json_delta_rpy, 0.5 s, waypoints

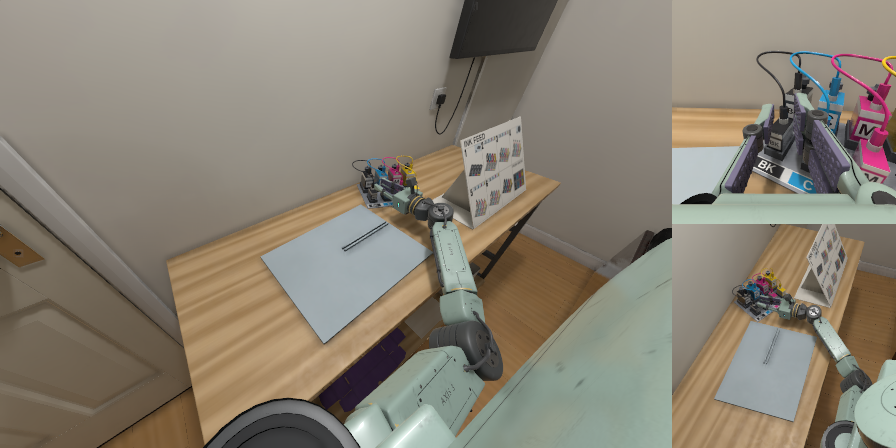R 748 -563 85, 100 6 -6, 6 -100 3, 22. Base. Head -32 41. Camera 228 -44 526, 64 -39 -66, -52 -85 0

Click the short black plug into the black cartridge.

{"arm": {"position": {"x": -93.8, "y": -30.1, "z": 37.9}, "rotation": {"roll": -0.1, "pitch": 0.0, "yaw": 0.2}, "grip": 0.64}, "base": {"forward": -0.1, "left": -0.3, "turn_left": 0.0}}
